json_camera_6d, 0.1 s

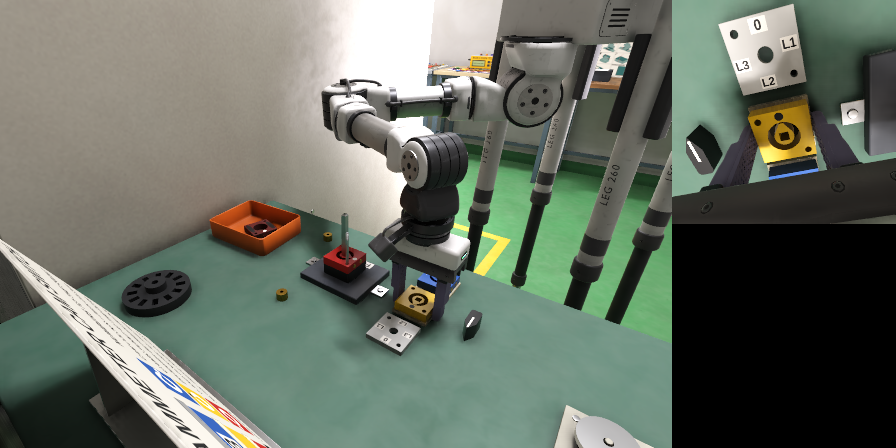R 125 119 573, 2 88 48, -79 -28 55, 55. Base. Camera 390, -1 -88 -47
{"arm": {"position": [0.125, 0.119, 0.573], "rotation": [-0.618, 0.385, -0.685, -0.786, -0.283, 0.550], "gripper": 0.055}, "base": [0.000, 0.000, 0.000]}

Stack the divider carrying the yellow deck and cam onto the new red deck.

{"arm": {"position": [0.125, 0.119, 0.573], "rotation": [-0.618, 0.384, -0.686, -0.786, -0.283, 0.550], "gripper": 0.045}, "base": [0.000, 0.000, 0.000]}
